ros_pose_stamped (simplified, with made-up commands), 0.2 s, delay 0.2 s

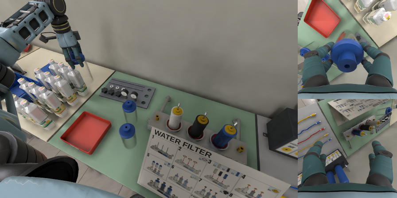R 375 -434 1254, 12 46 -88, 34 81 48, 112, tips 19 -66 131, 19 66 131, -19 66 131, -19 -66 131. L 475 557 1142, 0 0 -100, 72 69 0, 56, tips 19 35 130, 19 -37 131, -19 -36 131, -19 36 131. Base. Head 25 50. Camera 123 33 1508, 58 27 -76, 42 -91 0
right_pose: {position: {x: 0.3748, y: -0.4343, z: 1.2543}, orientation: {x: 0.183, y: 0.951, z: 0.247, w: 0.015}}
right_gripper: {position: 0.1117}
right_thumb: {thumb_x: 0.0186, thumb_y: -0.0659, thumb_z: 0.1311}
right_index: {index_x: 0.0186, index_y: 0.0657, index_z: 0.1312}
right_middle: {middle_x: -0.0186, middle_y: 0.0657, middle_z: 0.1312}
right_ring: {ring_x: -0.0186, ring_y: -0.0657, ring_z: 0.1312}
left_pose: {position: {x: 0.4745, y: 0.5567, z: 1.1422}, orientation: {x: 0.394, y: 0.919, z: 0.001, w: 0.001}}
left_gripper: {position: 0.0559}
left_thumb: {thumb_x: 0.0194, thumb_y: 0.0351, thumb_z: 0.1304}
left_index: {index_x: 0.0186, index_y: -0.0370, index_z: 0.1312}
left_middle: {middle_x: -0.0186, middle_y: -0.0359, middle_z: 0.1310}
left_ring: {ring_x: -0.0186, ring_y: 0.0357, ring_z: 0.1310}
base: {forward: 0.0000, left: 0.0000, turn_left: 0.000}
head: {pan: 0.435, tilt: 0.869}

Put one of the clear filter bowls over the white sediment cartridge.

right_pose: {position: {x: 0.3746, y: -0.4349, z: 1.2544}, orientation: {x: 0.183, y: 0.951, z: 0.248, w: 0.015}}
left_pose: {position: {x: 0.4827, y: 0.4522, z: 1.1874}, orientation: {x: 0.260, y: 0.966, z: -0.003, w: 0.001}}
left_gripper: {position: 0.0410}
left_thumb: {thumb_x: 0.0189, thumb_y: 0.0141, thumb_z: 0.1260}
left_index: {index_x: 0.0186, index_y: -0.0041, index_z: 0.1224}
left_middle: {middle_x: -0.0186, middle_y: -0.0042, middle_z: 0.1223}
left_ring: {ring_x: -0.0186, ring_y: 0.0041, ring_z: 0.1223}
base: {forward: 0.0001, left: 0.0001, turn_left: 0.000}
head: {pan: 0.432, tilt: 0.870}
